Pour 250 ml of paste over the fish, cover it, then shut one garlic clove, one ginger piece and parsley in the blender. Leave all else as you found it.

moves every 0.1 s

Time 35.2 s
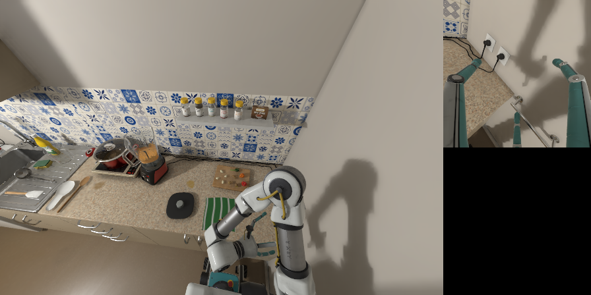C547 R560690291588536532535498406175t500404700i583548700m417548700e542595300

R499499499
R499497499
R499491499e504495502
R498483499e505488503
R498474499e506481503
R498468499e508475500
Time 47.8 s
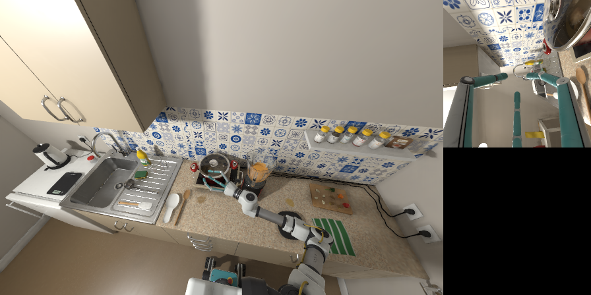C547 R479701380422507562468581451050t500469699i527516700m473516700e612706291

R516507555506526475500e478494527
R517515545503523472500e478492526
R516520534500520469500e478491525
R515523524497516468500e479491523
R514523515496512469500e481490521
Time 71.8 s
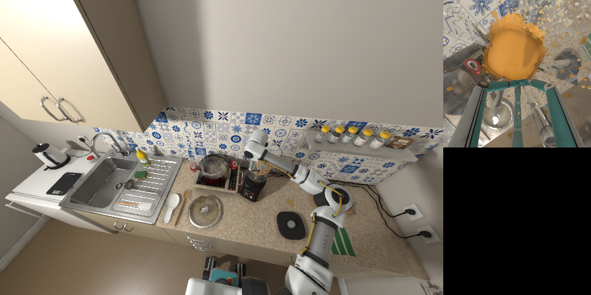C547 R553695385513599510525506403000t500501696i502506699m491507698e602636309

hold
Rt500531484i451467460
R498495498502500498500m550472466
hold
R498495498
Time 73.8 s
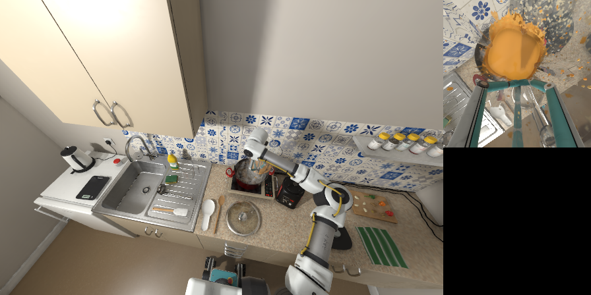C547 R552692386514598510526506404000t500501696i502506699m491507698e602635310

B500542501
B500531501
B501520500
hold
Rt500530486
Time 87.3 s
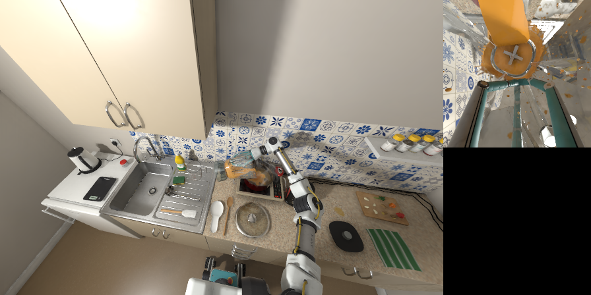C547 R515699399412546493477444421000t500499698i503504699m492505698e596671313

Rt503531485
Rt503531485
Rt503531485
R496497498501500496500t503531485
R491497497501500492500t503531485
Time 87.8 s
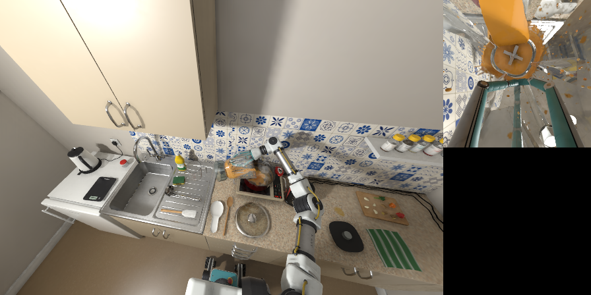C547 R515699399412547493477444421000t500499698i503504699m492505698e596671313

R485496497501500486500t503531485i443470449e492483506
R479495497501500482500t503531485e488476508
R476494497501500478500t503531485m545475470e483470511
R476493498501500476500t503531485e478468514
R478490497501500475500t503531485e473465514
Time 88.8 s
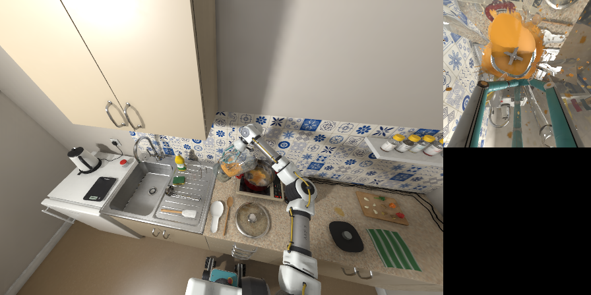C547 R504693398450587494451466419000t500499697i502504699m492505698e579647320

R510469492504492478500t503530485e472466501
R521479489505488480500t503530485e486476498
R531491488506484483500t503530485e502486495
R535497486506482485500t503530485e511492495
R537500486506481486500t503530485e516496494
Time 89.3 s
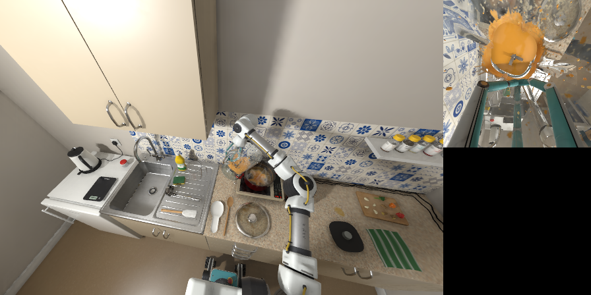C547 R514684401475597494459484410000t500499697i502505699m492506699e576634326

R536501485505480486500t503530485e518496492
R535501485506480487500t503530485e519495492
R534501485506480486500t503530485e520497491
R534501485506480486500t503530486e523499488
R534501485506480486500t503530486e523498488
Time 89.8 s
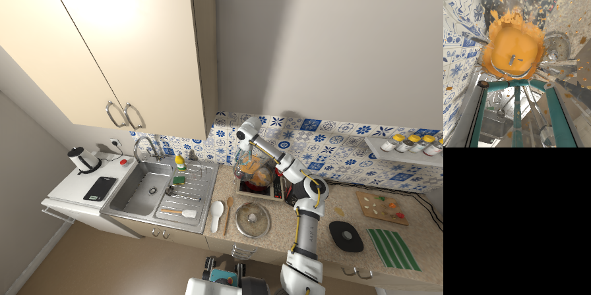C547 R531690390493600498483497401000t500500697i502505699m491506699e585636316

R535501484506481486500t503530485e526498486
R535502484506481486500t503530485e527498485
R535502484506481487500t503530485e528501485
R534502485506481487500t503530485e528500483
R529501487505484489500t503530485e525501484
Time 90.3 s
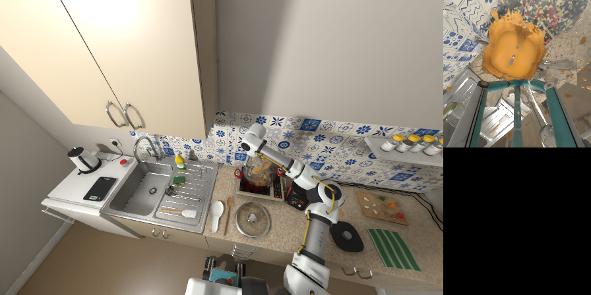C547 R547692385509599506511505401000t500500697i502505699m491506699e597636310

R522500489504487490500t503530485e519500487
R513498492503492493500t503530485e512501492
Rt503530485e507500496
Rt503529486
Rt503529486
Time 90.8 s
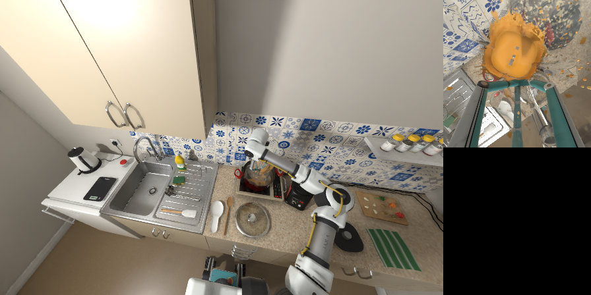C547 R553693383516598511523507403000t500500697i501505699m491506699e601636307

Rt503530486
Rt503530486m547474469
R498496498502500499500t503530486
Rt503530485
Rt503530485
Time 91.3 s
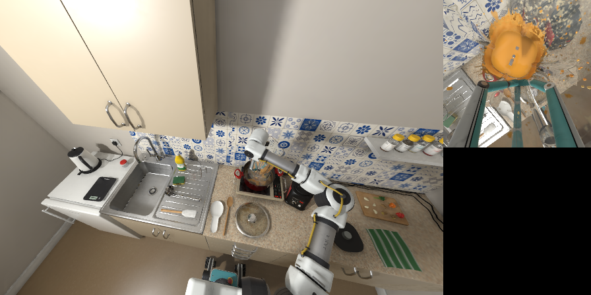C547 R553693383516598511523507403000t500500697i501505699m491506699e601636307

Rt503529486i444467449
Rt503529486
Rt503529486
Rt503530485
Rt503530485
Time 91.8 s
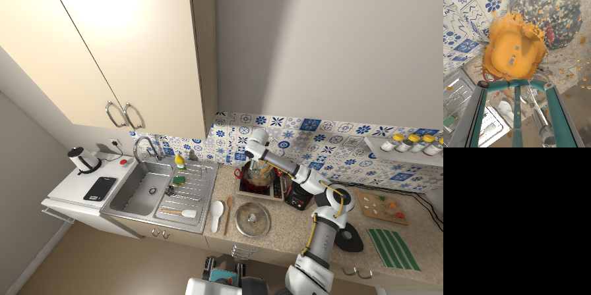C547 R553693383516598511523508403000t500500697i501505699m491506699e602636306

Rt503530486
Rt503529486
Rt503529486
Rt503530485
Rt503530486
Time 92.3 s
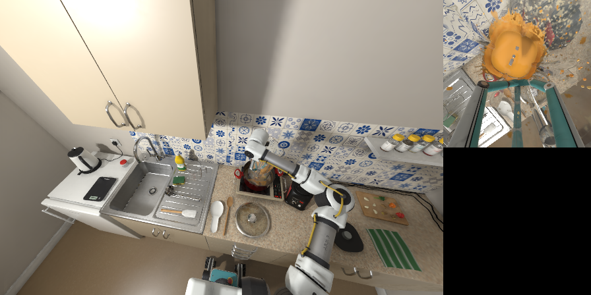C547 R553693383516598511523507403000t500500697i501505699m491506699e602636306

Rt503529486
Rt503529486
Rt502529486
Rt502529486
Rt502529486
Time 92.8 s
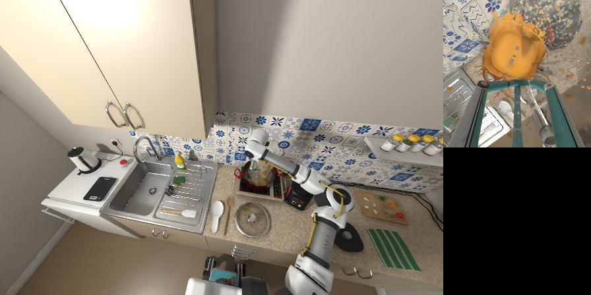C547 R553693383516598511523507403000t500500697i501505699m491506699e602636306

Rt502529486
Rt502529486
Rt502529486
Rt502529486
Rt502529486i444467448
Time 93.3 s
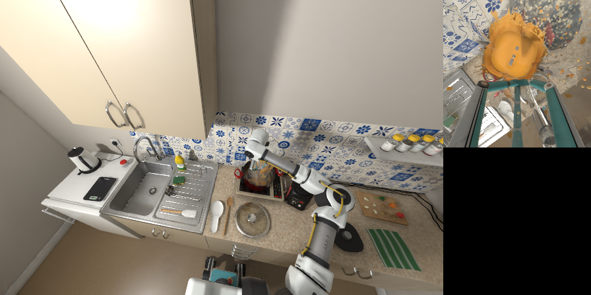C547 R553693383516598511523507403000t500500697i501505699m491506699e602636306

Rt502529486
Rt502529486
Rt502529486
Rt502529486
Rt502529486
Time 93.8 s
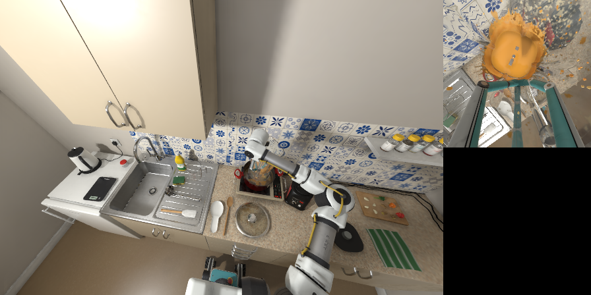C547 R553693383516598511523507403000t500500697i501505699m491506699e602636306

Rt502529486
Rt502529486
Rt502529486
Rt502529486
Rt502529486
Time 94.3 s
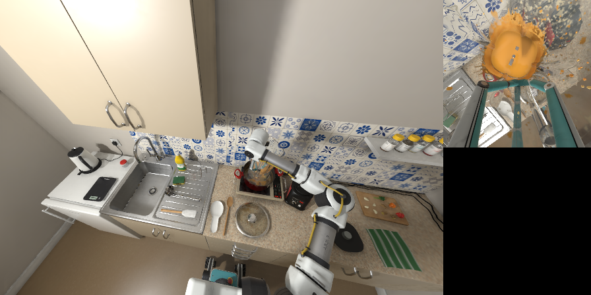C547 R553693383516598511523507403000t500500697i501505699m491506699e602636306

Rt502529486
Rt502529486i444466448
Rt502529486
Rt502529486
Rt502529486m547475469
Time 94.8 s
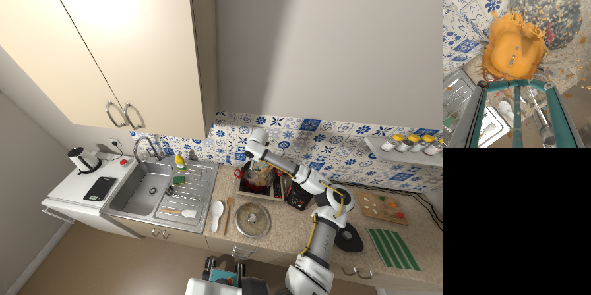C547 R553693383516598511523507403000t500499697i502505699m491506699e602636306

Rt502529486
Rt502529486
Rt502529486
Rt502529486
Rt502529486
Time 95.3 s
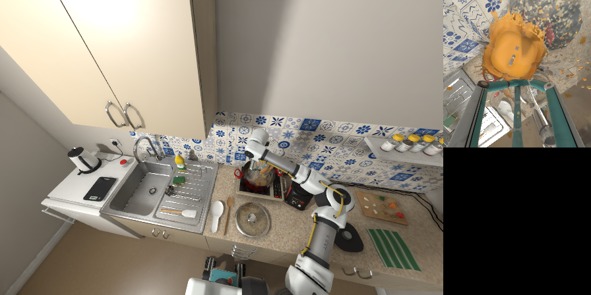C547 R553693383516598511523507403000t500500697i502505699m491506699e602636306

Rt502529486
Rt502529486
Rt502529486
Rt502529486
Rt502529486 B500498500
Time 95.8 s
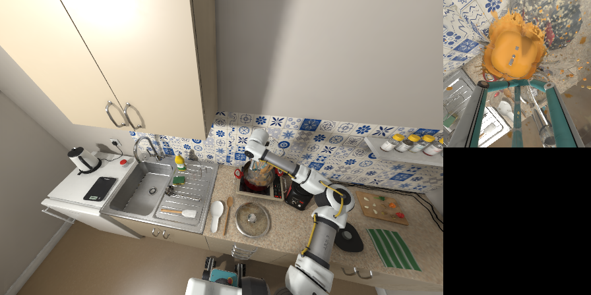C547 R553693383516598511523507403000t500500697i502505699m491506699e602636306

Rt502529486 B500491500
Rt502529486 B500480500
Rt502529486i445466448 B500468500
Rt502529486 B499457500
Rt502529486 B499449500
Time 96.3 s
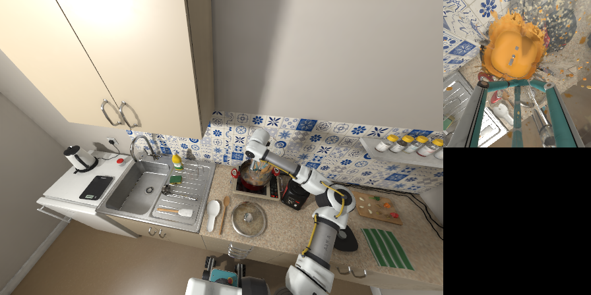C547 R561692380517598511524507403000t500499697i501505699m491506699e615636302

Rt502530486 B499442500
Rt502530486 B500437500
Rt502530486 B499434500
Rt502530486 B499433500
Rt502530486 B499433500
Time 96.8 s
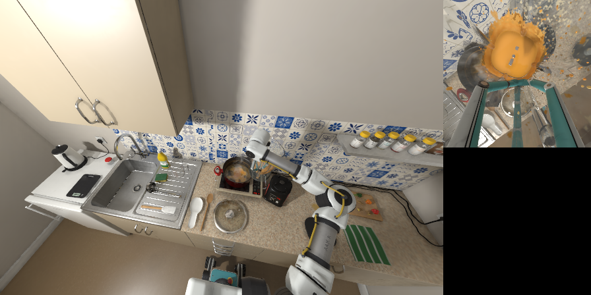C547 R556694385516598511523507403000t500499698i501505699m491506699e608637307

Rt502530486 B500434499
Rt502530486 B500438499
Rt502530486 B499444500
Rt502530486 B499452500
Rt502530486 B499461500
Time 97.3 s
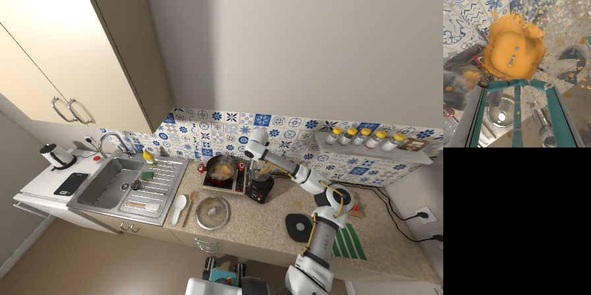C547 R552692384516598511522508403000t500499698i501505699m491506699e598635308

Rt502530486 B500471500
Rt502530486 B500482500
Rt502530486
Rt502530486
Rt502530486
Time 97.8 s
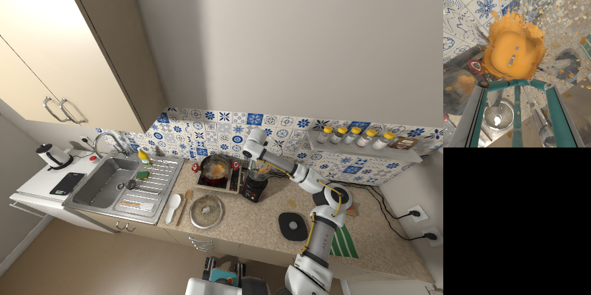C548 R552695385516598511524507403000t500499698i501505699m491506699e599637309

Rt502530485
Rt502530485i445466449
Rt502530485
Rt502530486
Rt502530486
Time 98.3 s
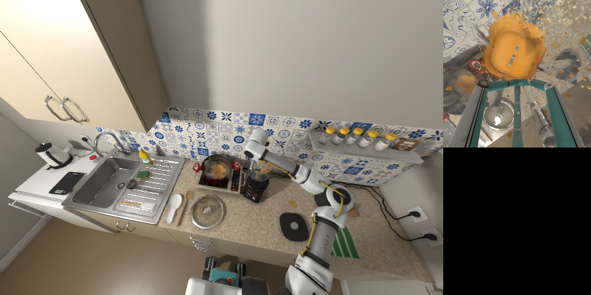C547 R559691384516598511523507403000t500499698i502505699m491506699e607635308

Rt502530486
Rt502530485
Rt502530485
Rt502530485
Rt502530486
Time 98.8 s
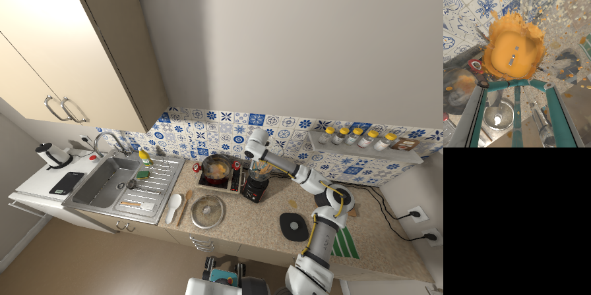C547 R558691384516598511523507403000t500499698i502505699m491506699e606635308

R498496498t502530486
Rt502530485
Rt502530485
Rt502530485
Rt502530486
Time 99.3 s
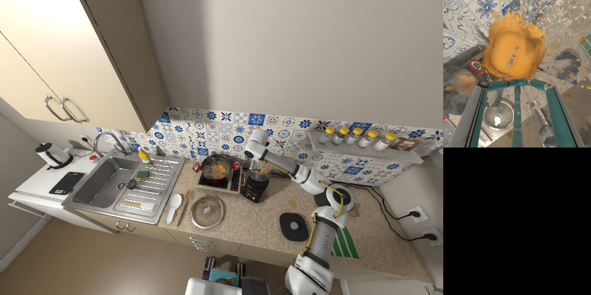C547 R558692384516598511523508403000t500499698i502505699m491506699e606635308

Rt502530486i445465449
R499500498t502530485
R501507497t502530485
R503518496501500499500t502530485
R506528495t502530485
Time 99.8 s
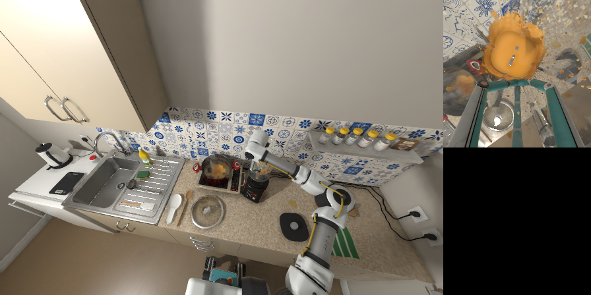C547 R559694384516598511523508403000t500499698i502505699m491506699e608636308

R506533495t502530485
R506529495500500499500t502530485
R504520496t502530485
R501509497501500499500t502530485
Rt502530485
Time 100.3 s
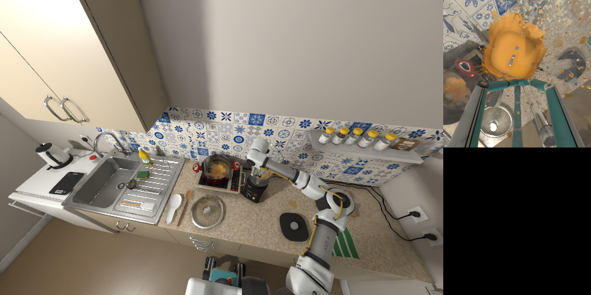C547 R562706383516598510523506403000t500499698i502505699m491506699e611643307

Rt502530485
Rt502530485
Rt502530485
Rt502530485
Rt502530485
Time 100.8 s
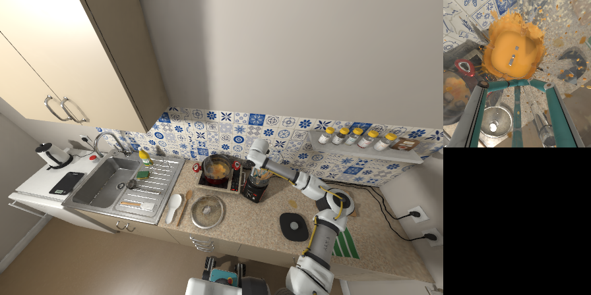C547 R562707383515598510523507403000t500499698i502505699m491506699e611643307

Rt502530485
R499495499t502530485
Rt502530485
Rt502530485
Rt502530485
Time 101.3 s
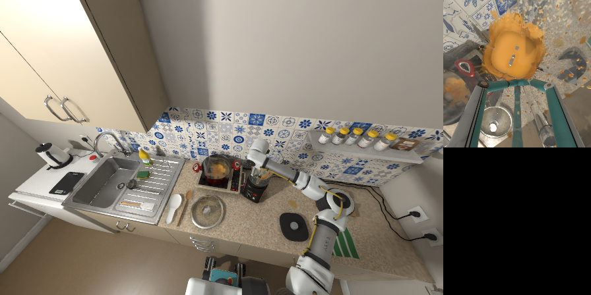C547 R562706383515598510523507403000t500499698i502505699m491506699e611643307

Rt502530485
Rt502530485
Rt502530485
Rt502530485
Rt502530485
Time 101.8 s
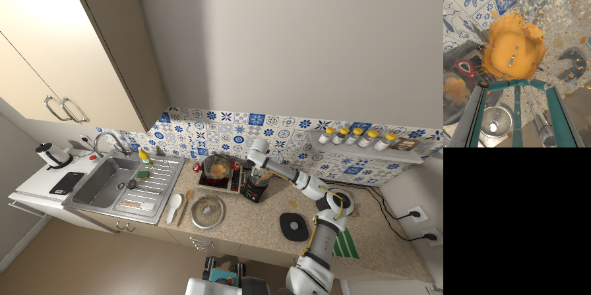C547 R562706383515598510523507403000t500499698i502505699m491506699e611643307

Rt502530485
Rt502530485
Rt502530485
Rt502530485
Rt502530485i446465449
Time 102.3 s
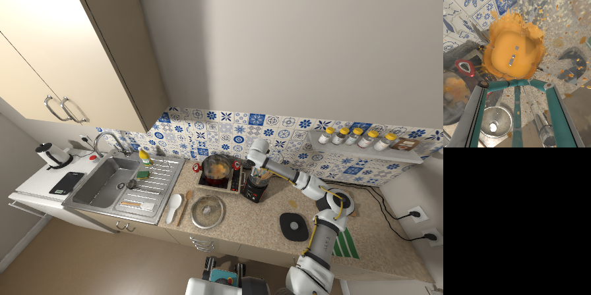C547 R562706383515598510523507403000t500499698i502505699m491506699e611643307

Rt502530485
Rt502530485
Rt502531485m546475469
Rt502531485
Rt502531485
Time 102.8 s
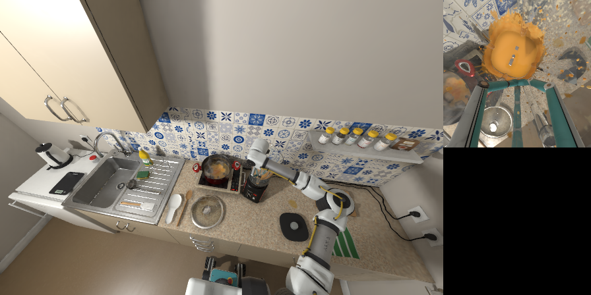C547 R562706383515598510523507403000t500499698i502505699m491506699e611643307

Rt502531485
Rt502531485
Rt502531485
Rt502531485
Rt502531485
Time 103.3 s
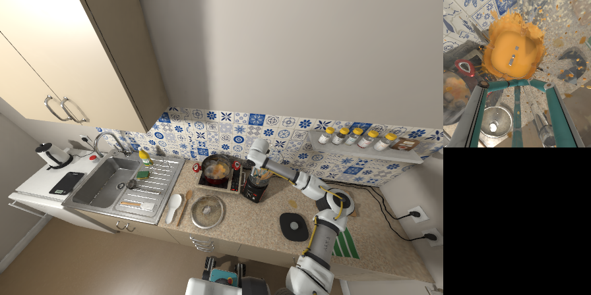C547 R562706383515598510523507403000t500499698i502505699m491506699e611643307

Rt502531485
Rt502531485
Rt502531485
Rt502531485
Rt502531485
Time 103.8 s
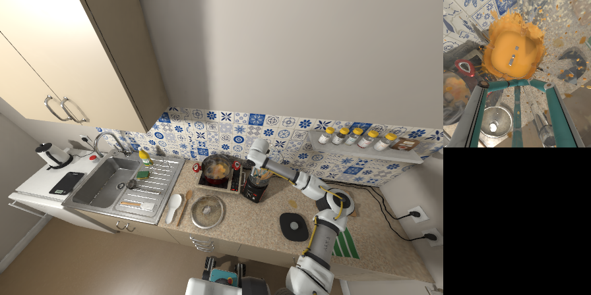C547 R562706383515598510523507403000t500499698i502505699m491506699e611643307

Rt502531485
Rt502531485
Rt502531485
Rt502531485
Rt502531485
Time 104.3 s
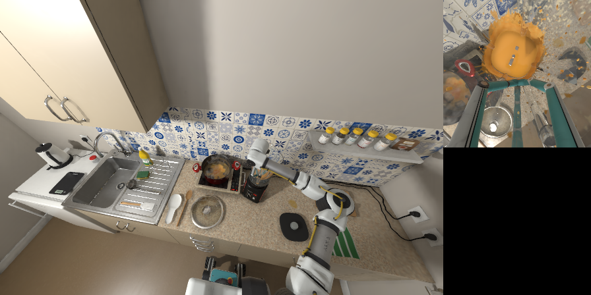C547 R562706383515598510523507403000t500499698i502505699m491506699e611643307

Rt502531485
Rt502531485
Rt502531485
Rt502531485
Rt502531485
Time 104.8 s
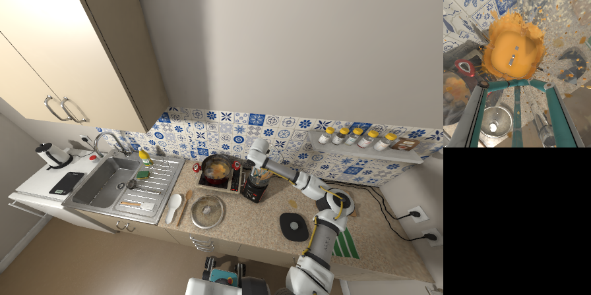C547 R562706383515598510523507403000t500499698i502505699m491506699e611643307

Rt502531485
Rt502531485
Rt502531485i446464449
Rt502531485
Rt502531485
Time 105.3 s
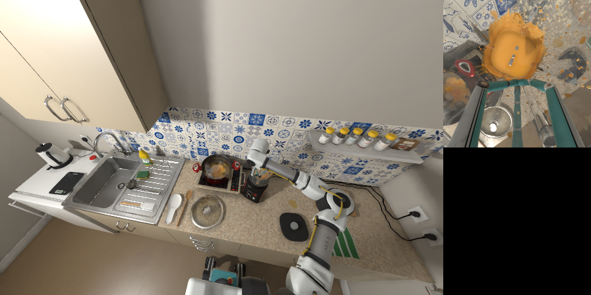C547 R562706383515598510523507403000t500499698i502504699m491506699e611643307

Rt502531485
Rt502531485
Rt502531485
Rt502531485
Rt502531485
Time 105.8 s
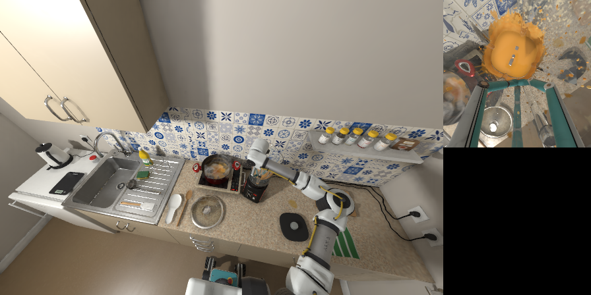C547 R562706383515598510523507403000t500499698i502504699m491506699e611643307

Rt502531485
Rt502531485
Rt502531485
Rt502531485
Rt502531485
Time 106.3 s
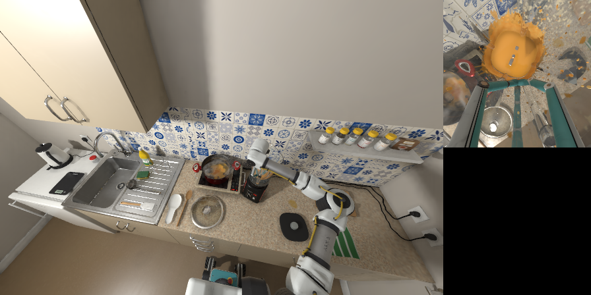C547 R562706383515598510523507403000t500499698i502504699m491506699e611643307

Rt502531485
Rt502531485
Rt502531485
Rt502531485
Rt502531485
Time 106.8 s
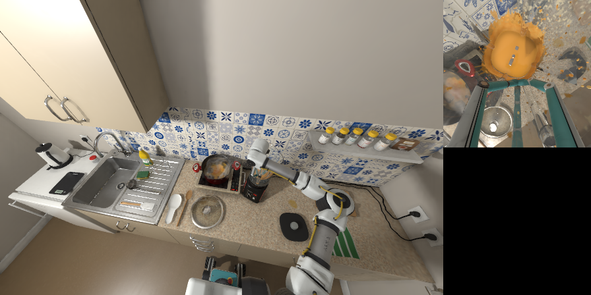C547 R562706383515598510523507403000t500499698i502504699m491506699e611643307

Rt502531485
Rt502531485
Rt502531485
Rt502531485
Rt502531485
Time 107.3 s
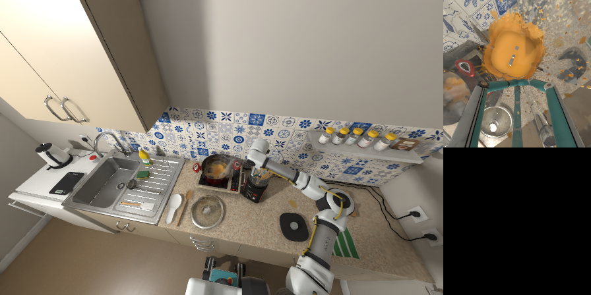C547 R562706383515598510523507403000t500499698i502504699m491506699e611643307

Rt502531485
Rt502531485
Rt502531485
Rt502531484
Rt502531484
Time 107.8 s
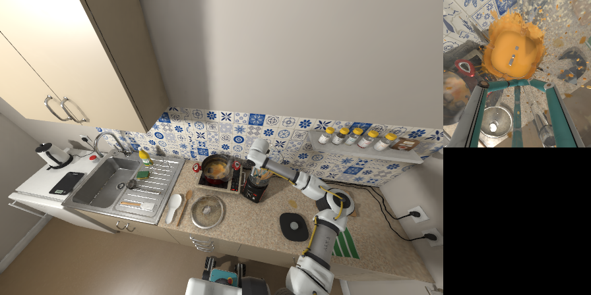C547 R562706383515598510523507403000t500499698i502504699m491506699e611643307

Rt502531485
Rt502531485
Rt502531485
Rt502531485
Rt502531485
